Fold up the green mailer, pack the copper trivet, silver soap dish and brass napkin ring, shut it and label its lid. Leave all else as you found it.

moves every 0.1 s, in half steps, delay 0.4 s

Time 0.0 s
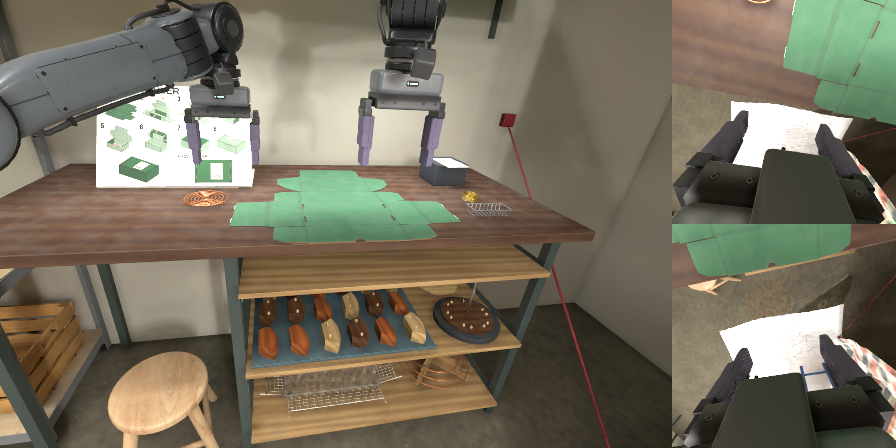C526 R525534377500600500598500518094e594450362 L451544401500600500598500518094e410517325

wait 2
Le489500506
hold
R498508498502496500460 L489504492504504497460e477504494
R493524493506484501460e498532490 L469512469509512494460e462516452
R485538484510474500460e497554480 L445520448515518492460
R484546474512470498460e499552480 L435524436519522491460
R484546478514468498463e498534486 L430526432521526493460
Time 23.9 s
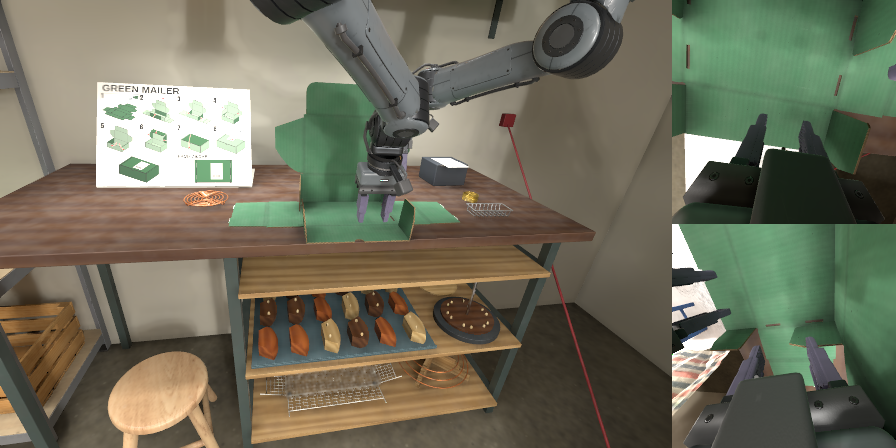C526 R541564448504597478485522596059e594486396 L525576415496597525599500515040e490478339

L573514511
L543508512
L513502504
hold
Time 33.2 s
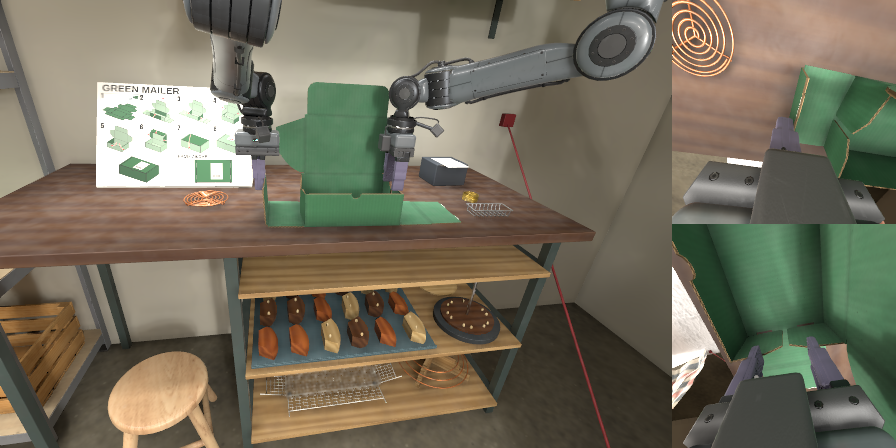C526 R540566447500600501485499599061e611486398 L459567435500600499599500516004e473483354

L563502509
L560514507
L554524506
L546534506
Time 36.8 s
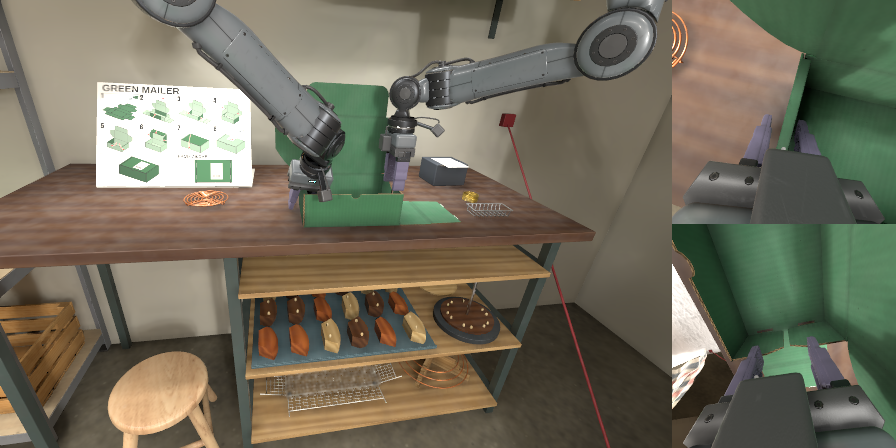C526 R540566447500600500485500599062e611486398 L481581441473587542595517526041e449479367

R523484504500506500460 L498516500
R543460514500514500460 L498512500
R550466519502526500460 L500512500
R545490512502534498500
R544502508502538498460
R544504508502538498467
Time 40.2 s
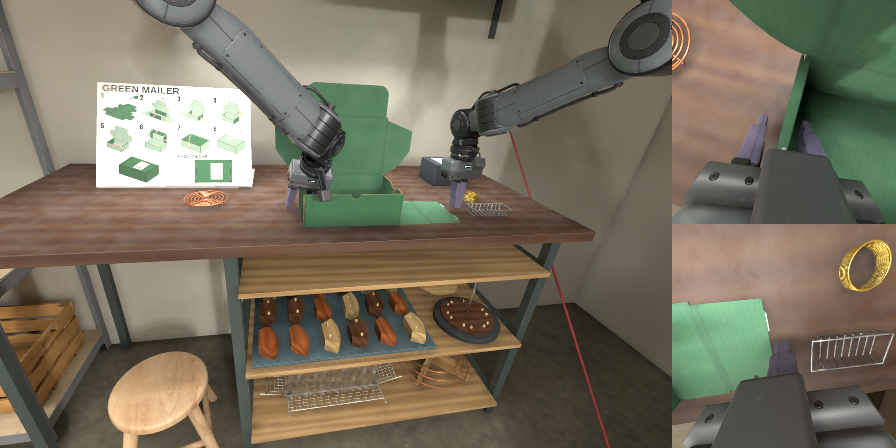C526 R587582456507600502597493523000e614485381 L481580441472586543595518526044e449480367

R473502495515498503500e503498481
R483500495528500507500
R483496495526506509500
R483490495516512509500
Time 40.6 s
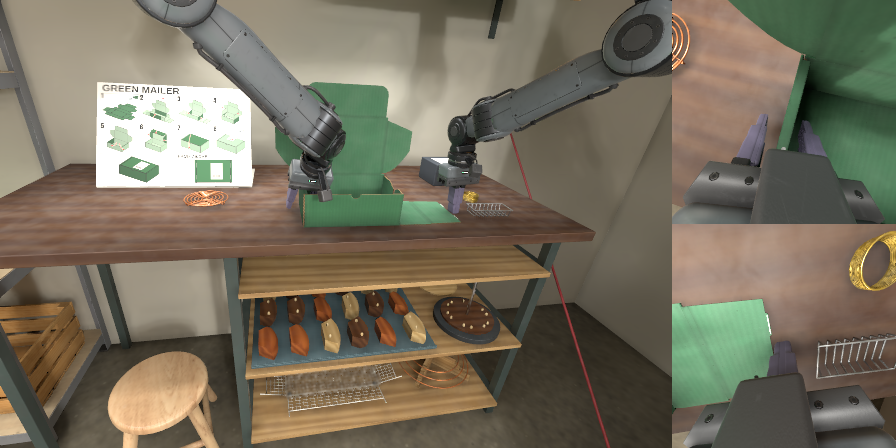C526 R585585456507600502597492523000e613485383 L481581441472586542595518526044e449479367

R480476493507506513500
R478462492499500518500
R474458493494498513500
R470460491489498504500
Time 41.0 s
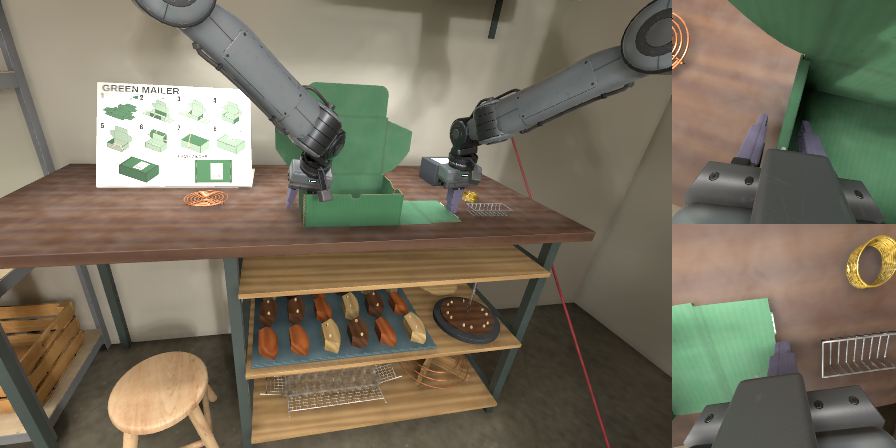C526 R584584456506598517598491519000e616484378 L481581441473586542595518525044e449479367

R466464492480498500500
R460470491476498500500
R453480490480500500500
R447490488486500501510
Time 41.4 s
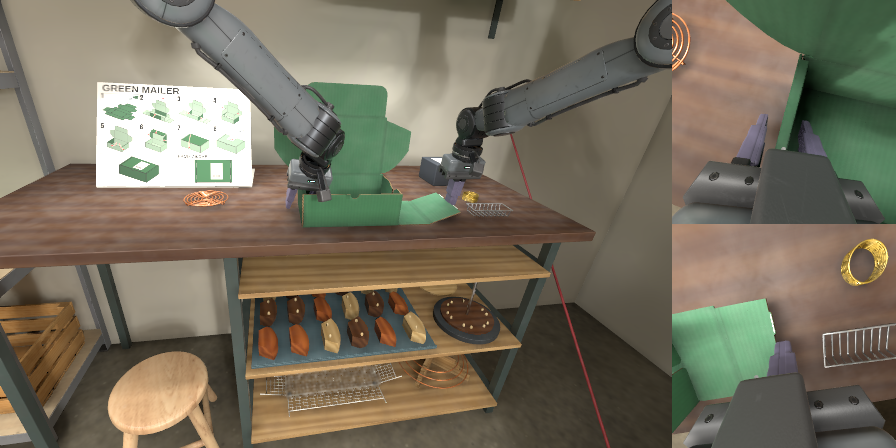C526 R582577455499598518599498516000e615482372 L480581441473586543595518525044e449479367

R439500487
R445496490498500500520
R455478490
R460460491500500500519
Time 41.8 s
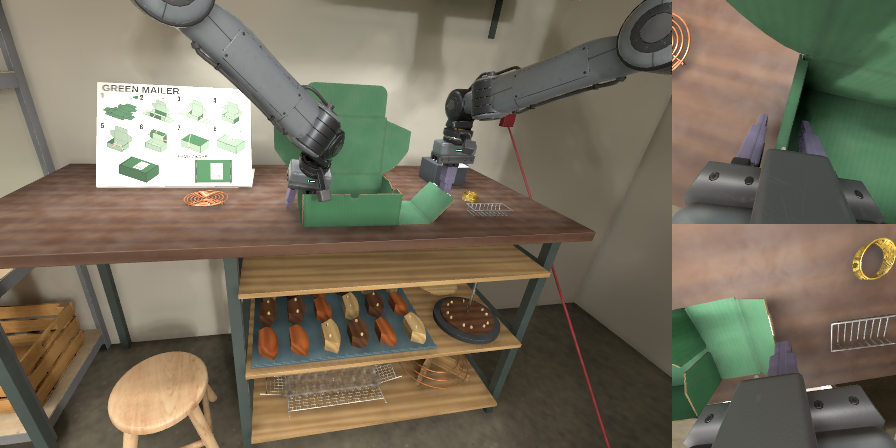C526 R574570454501600502599499516000e610484377 L480581441473586543595518525044e449479367

R460456491
R453462490500500500531
R447474490
R441486491500500502522
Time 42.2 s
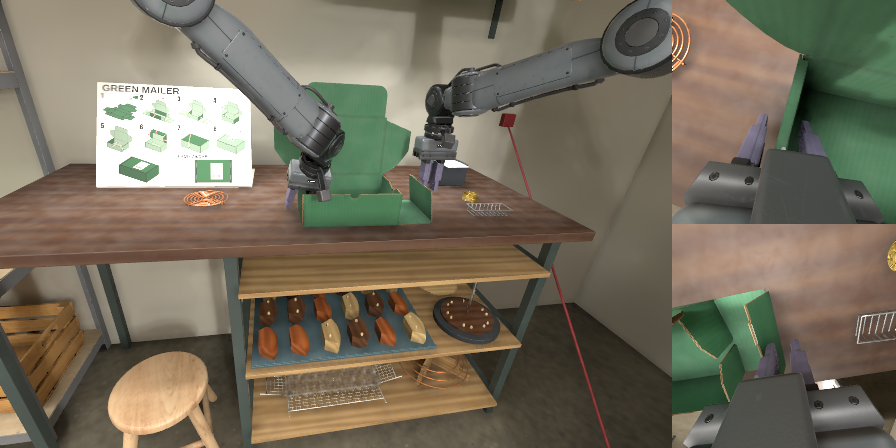C526 R563568452500600500599500517020e610485380 L480581441472586543595518525044e449480367

R439500489
R441514489
R447526490
R456534492
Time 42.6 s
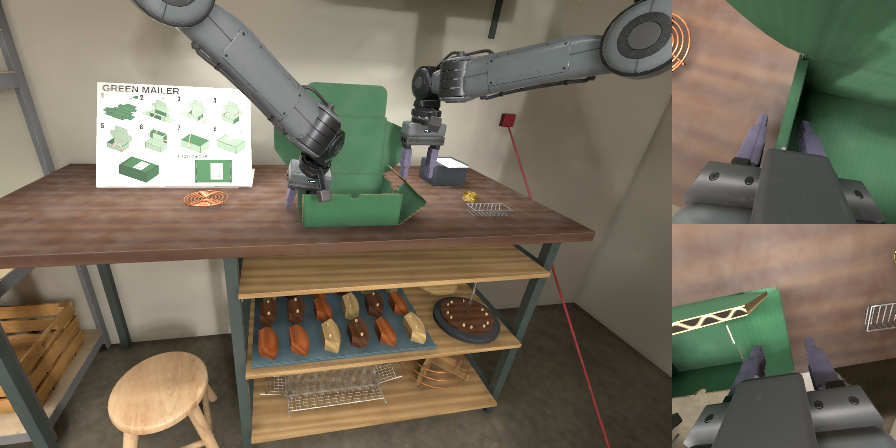C526 R553559450501600500599499517063e611485384 L480581441472586543595518525044e449479367

R477542494
R496548499502500500492
R502546512513500495500
R500536520525500493478
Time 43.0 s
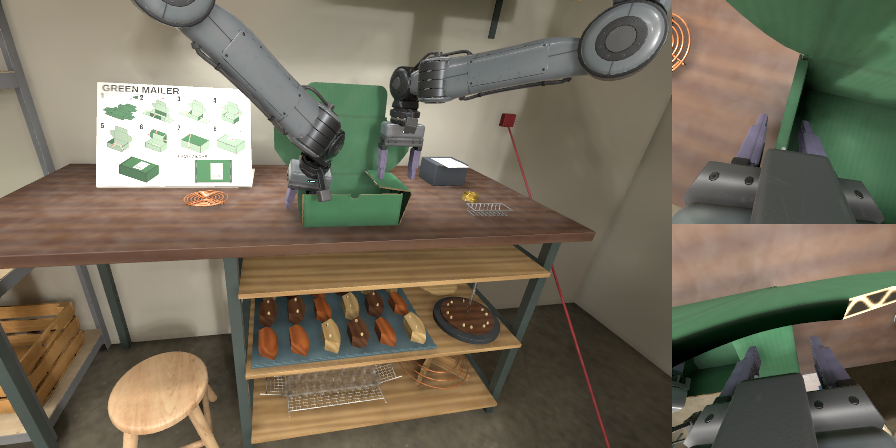C526 R540562448500600501599500517070e605486389 L480581441472586543595518525044e449480367

R507528517533502492500
R516524507537504491471
R520518500539504493500
R518514497537504493490
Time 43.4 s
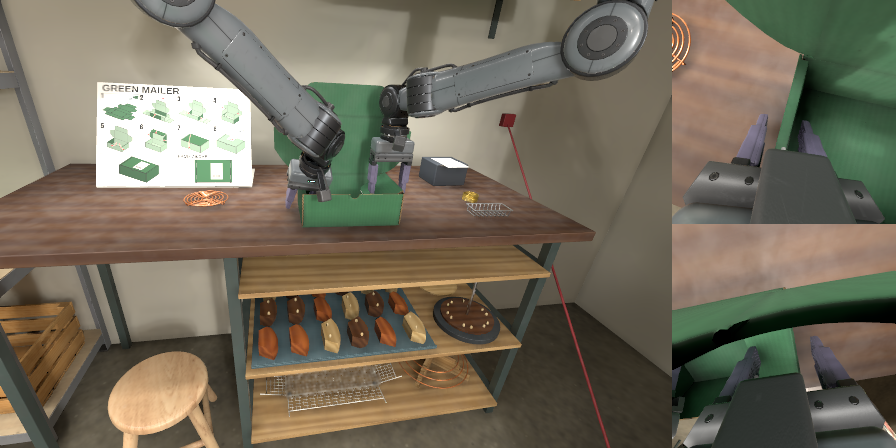C526 R536571449501600505599498517070e601486392 L480581441472586543595518526044e449480367

R517514495529504493490
R511512494523504494493
R511512492519504494500
R509512492517504493500
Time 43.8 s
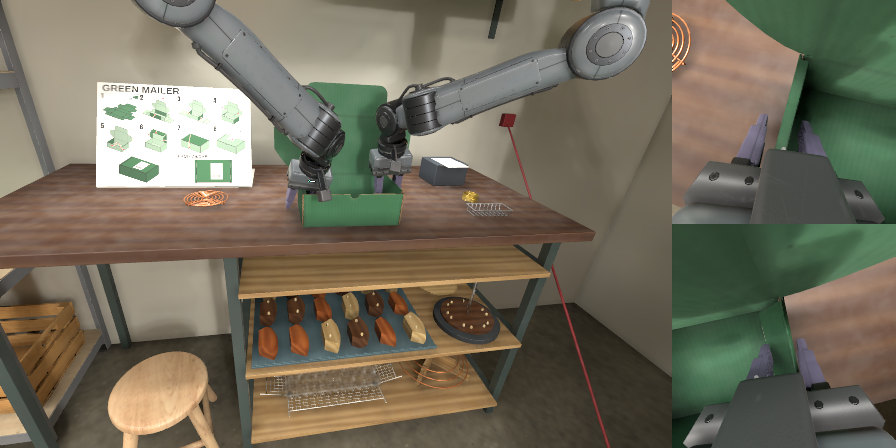C526 R538575452506595531599489513035e605486399 L480581441472586543595518526044e449479367

hold
hold
hold
R506516491
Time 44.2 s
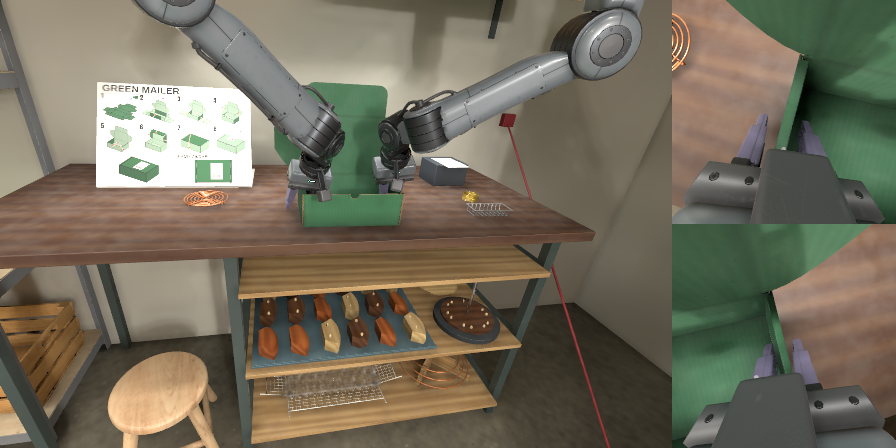C526 R540577452509587548599485508025e604486401 L480581441472586543595518525044e449479367

R506524491
R504528491
R503530493501502496508
R503534493
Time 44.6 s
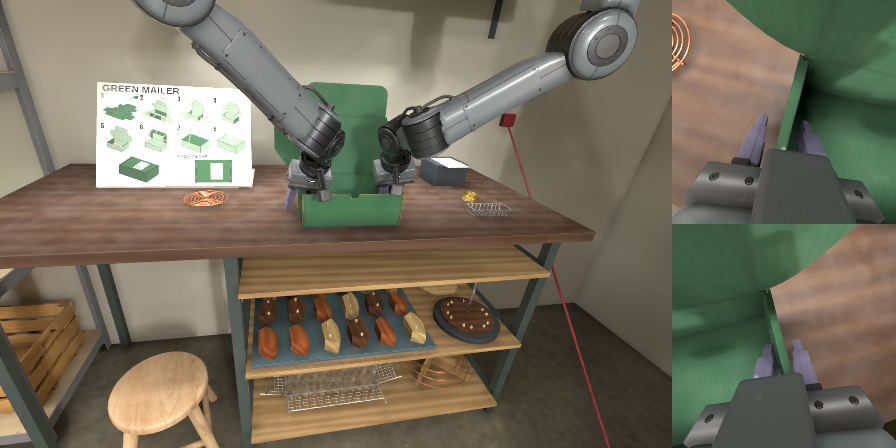C526 R540577452511585552598483507025e603486401 L480581441472586543595518525044e449480367

R501536496
R501532496
R501528496508502499518
hold
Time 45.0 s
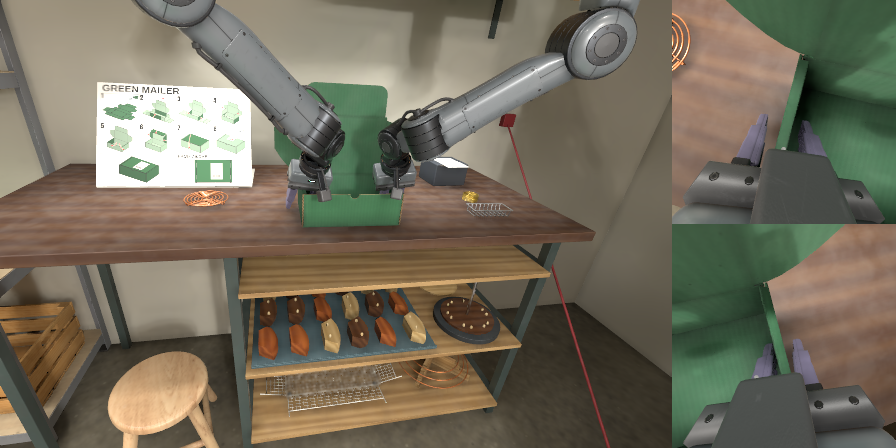C526 R541580452511586550598483507026e602486400 L480581441472586543595518525044e449479367

hold
hold
R502526500512502498500
hold
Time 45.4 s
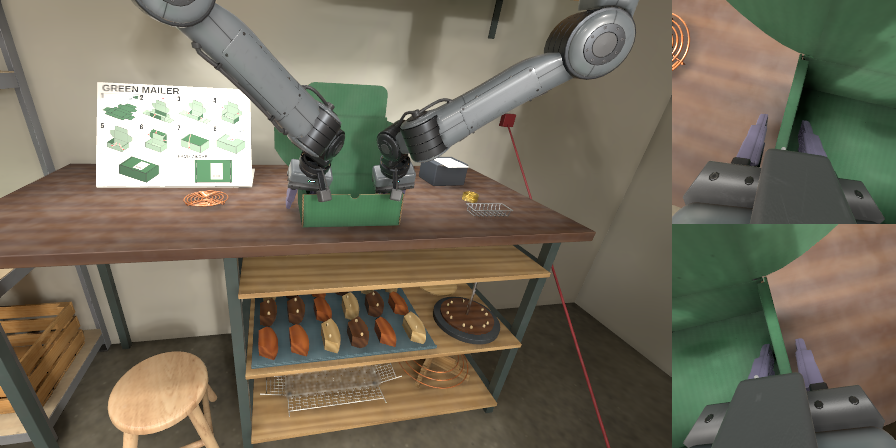C526 R541581451511587548598483507039e601486400 L480581441473586543595518525044e449479367

hold
R499482482512502498503e494500503 L512470479507500503503e491496496
R496442466511500496516 L522432463505500503516e475488488
R493428463506494497500 L520428466499504506500
R498440478500484498500 L511444482492512512500
R502462491495474497500 L507464495485520515500
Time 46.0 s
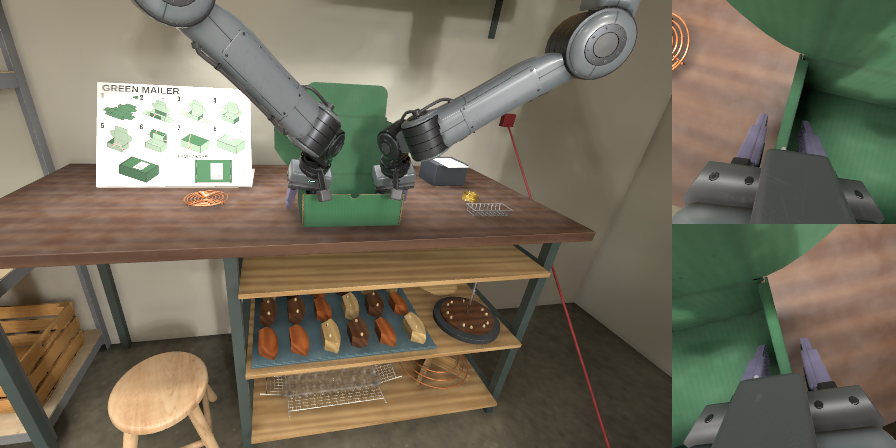C526 R541581451511587548598484508044e602486400 L480581441473586543595518525044e449479367

R501480494493468495500 L506480497481524518500
R499488494491464496500 L502488498479524518500
R499488496489464496500 L501490496477524517500
R502488498489464496500 L504488497476526513500
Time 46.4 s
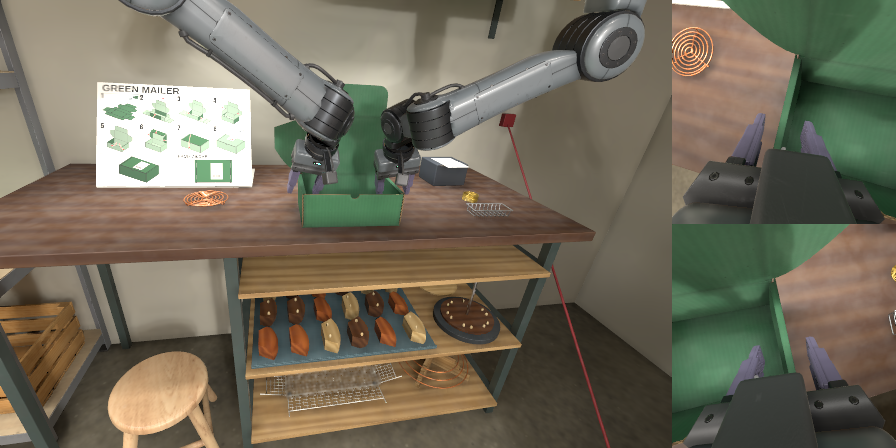C526 R540568445509586550597482513060e607486402 L483567435470586542595523520058e443477366

R502488498491464496500 L502488498476526511500
R501488496491464494500 L499488496475528509500
R499488496489464494500 L501488496475528507500
R497488496489464494500 L501488496476528504500
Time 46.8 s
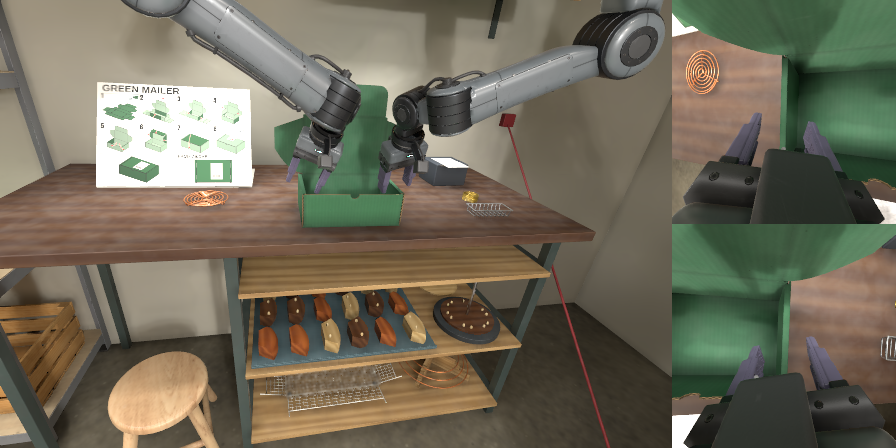C526 R540564444500589545590480539060e617485405 L484563434466588534593537498060e442477373

R501488496491464494500 L504488497476530502500
R499488496491464494500 L505490495478530500500
R497490494490464492500 L506490497479532496500
R495490495490464492500 L507492497480532493500
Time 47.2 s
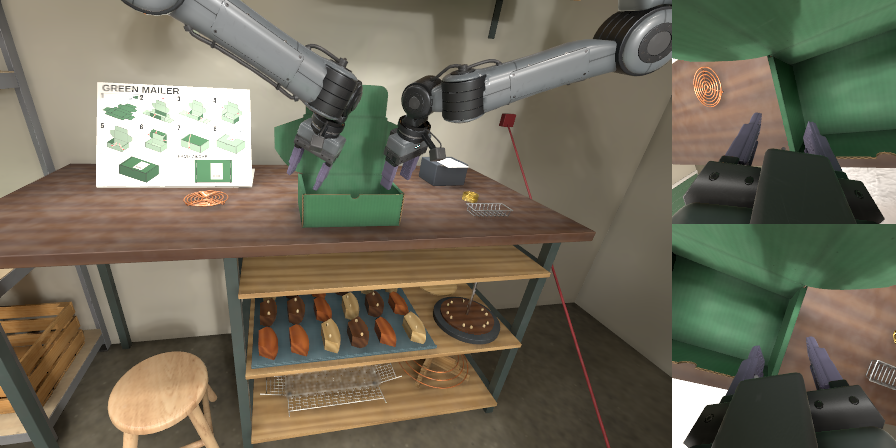C526 R540561443492593537575481564060e626483405 L484560433466591525587540471060e439475376

R493490493490464492500 L508494499482532493500
R493492493490466492500 L510494500484532491500
R491494494488466490500 L510496500486534490500
R489496494488464490500 L510498498488534490500
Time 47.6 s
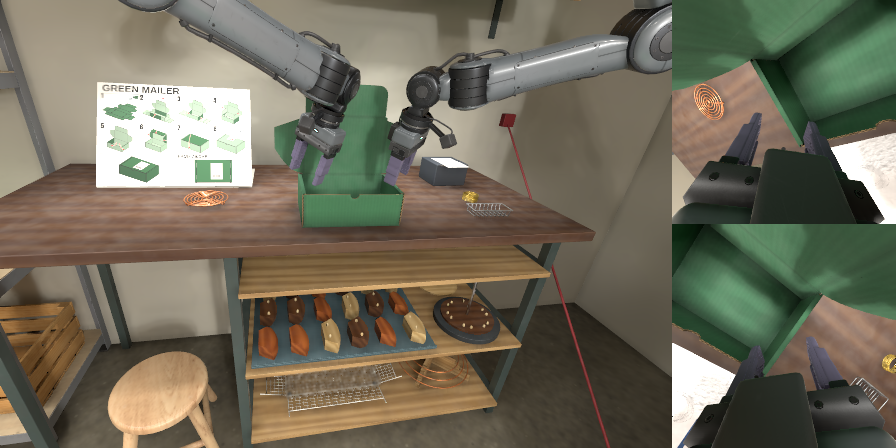C526 R540558442489596527553482583060e629482403 L485558432471595516577532445060e440475369

R487500496490464490500 L510498500488532490500
R487500496490466488500 L511500502488534490500
R485500497490466488500 L511502502490534488500
R485502497488466488500 L508502500492534487500
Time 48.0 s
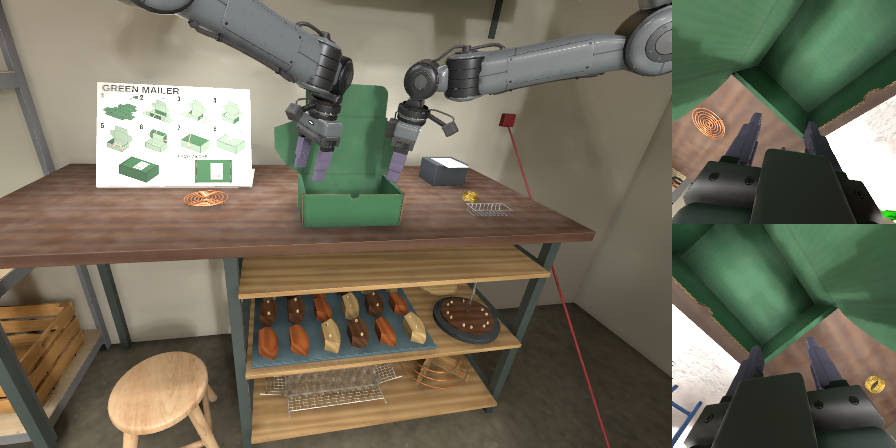C526 R538556441489598517527487595060e626483398 L487556432481598509562519424060e448477356

R487502498490468490500 L510502500492534489500
R489502498493480493500 L509502502494532491500
R496500501497492496500 L509502502494526491500
L506500499497514494500
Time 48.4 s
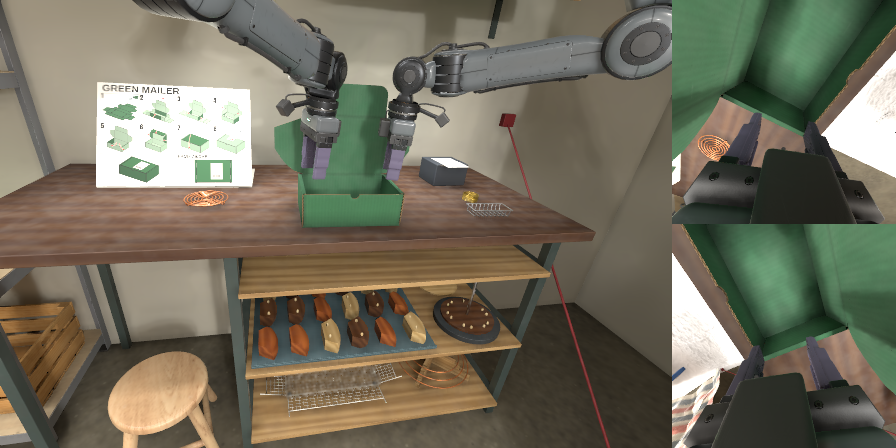C526 R535556440495600506500494600060e617486395 L489556432491600504541508409060e462479348

hold
L500500500500500500500
hold
B500501500
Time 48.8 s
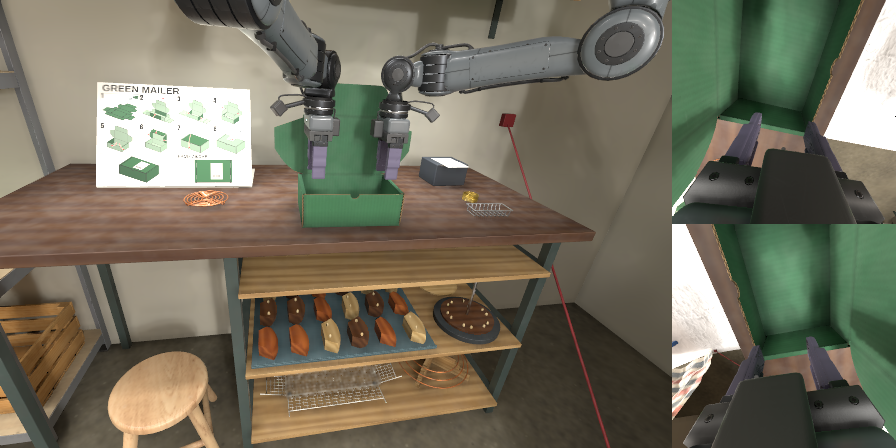C526 R533556439500600500483500599060e609486395 L491556432500600500519500402060e474481346

B499504498
B498511494
B498520489
B497528484
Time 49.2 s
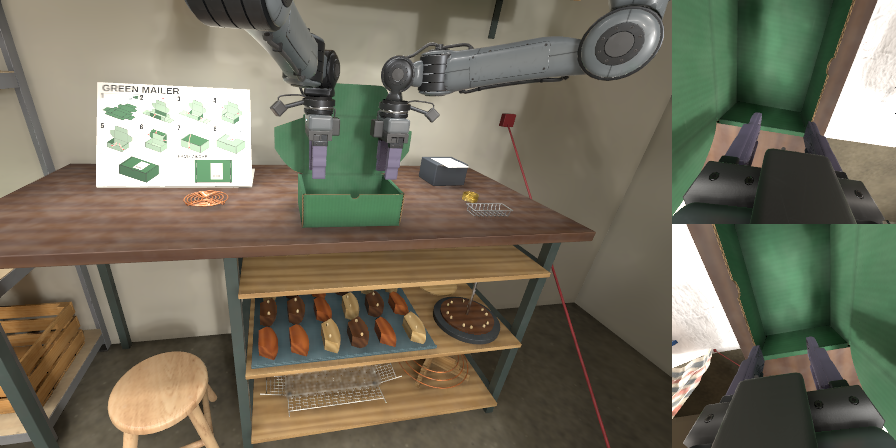C526 R533556439500600500483500599060e609486395 L492556432500600500517500401060e475481346

B496535479
L498500498 B495542476
B494548473
B494554469
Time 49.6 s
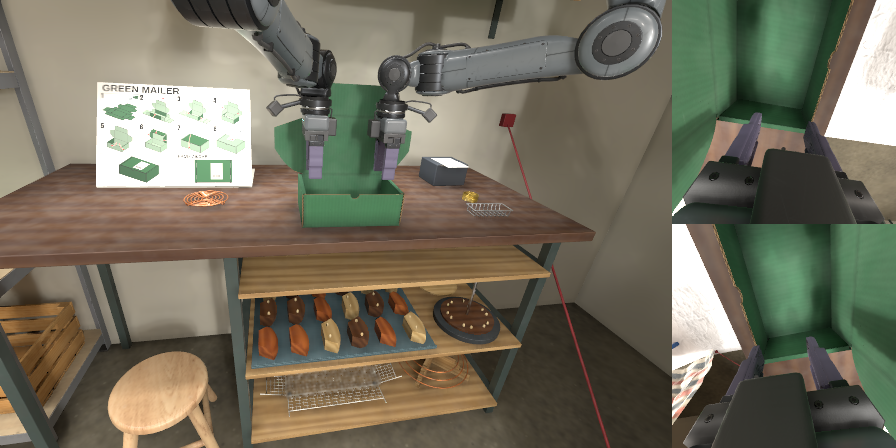C526 R531556438500600500485500599060e605486392 L489556432500600500515500401060e470481346

B494558466
B494562465
B493566463
B493568461
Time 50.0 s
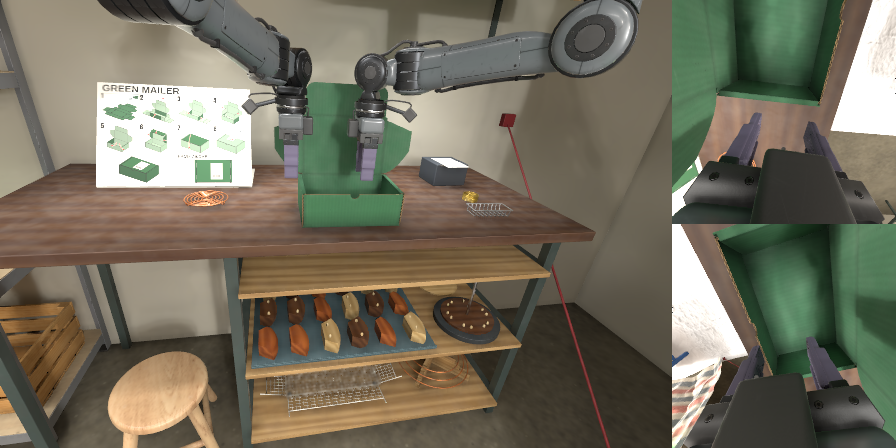C526 R517556434500600500492500600060e589486383 L475556431500600500508500400060e451481346

B493569460
B493569460
B493569461
B493567462
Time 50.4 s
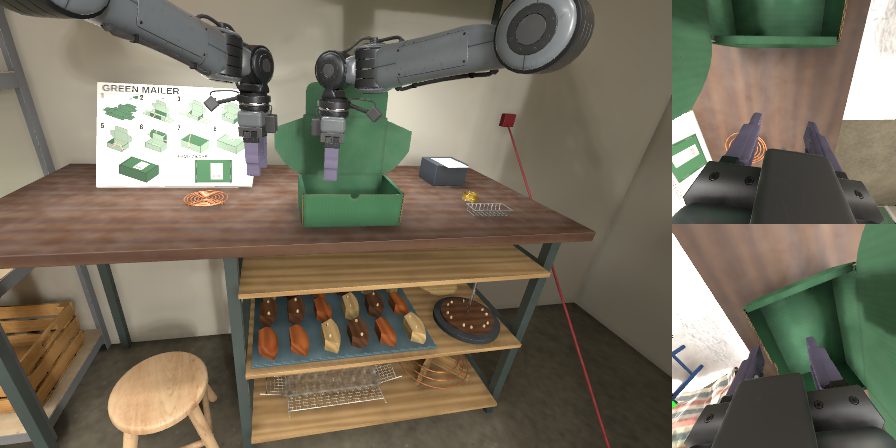C526 R497556430500600500503500600060e563486371 L455556431500600500497500400060e421481350

B493564463
B494561465
B494557467
B494552470
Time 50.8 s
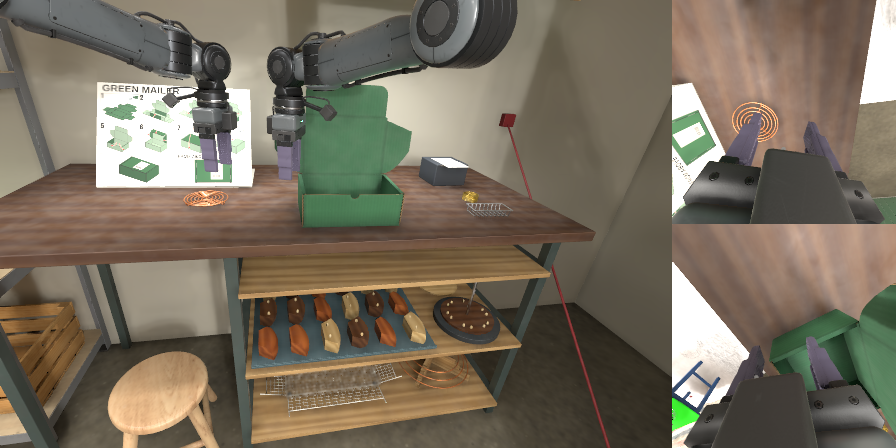C526 R474556428500600500515500599060e532486362 L432556434500600500485500401060e389481358

B495546474
B496539478
B496532482
B497524486
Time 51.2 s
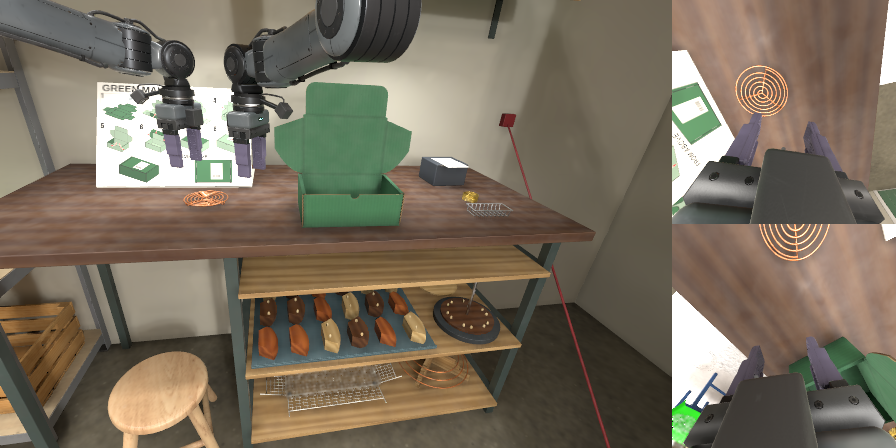C526 R453556429500600501526499597060e504486357 L412556440500600500474500403060e362481368

B498516490
B499509495
hold
hold
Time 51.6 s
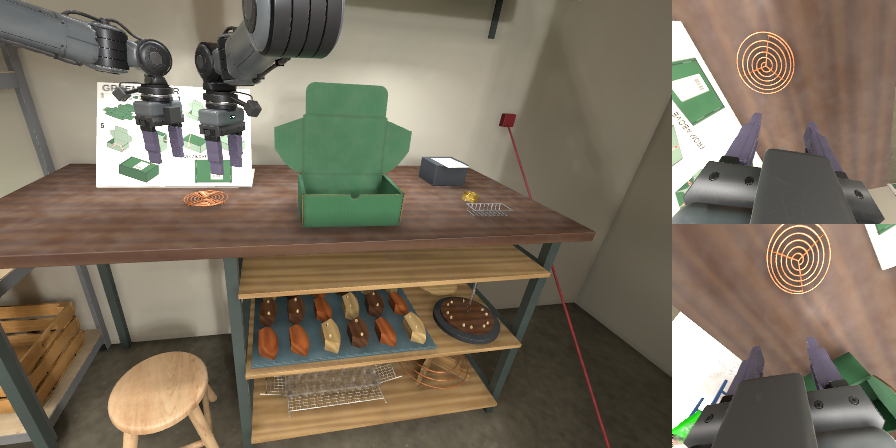C526 R440556431500600501533499594060e486486355 L400556444500600500468500405060e344481377

hold
hold
hold
hold
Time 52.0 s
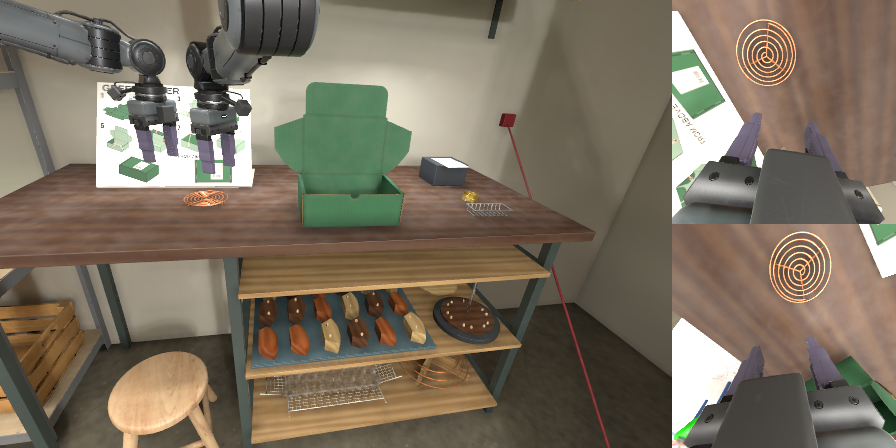C526 R436556431500600500535499594060e481486355 L397556446500600500466500406060e340481379

hold
R496538527 L509540523
R493578553 L519578544
R496584566500502500500 L524584556
